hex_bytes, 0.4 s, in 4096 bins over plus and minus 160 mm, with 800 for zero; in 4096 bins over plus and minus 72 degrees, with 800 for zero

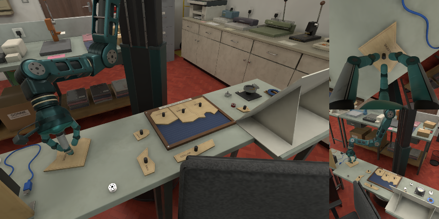R -326 422 375, 0 100 0, -58 0 82, 25, tips 0 -21 152, 18 11 152, -18 11 152. Base. Camera 463, -2 60 80, 100 3 0

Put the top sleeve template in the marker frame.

8027FA8AE800800800EAA8008398007CF7DD8018317E4801800800800
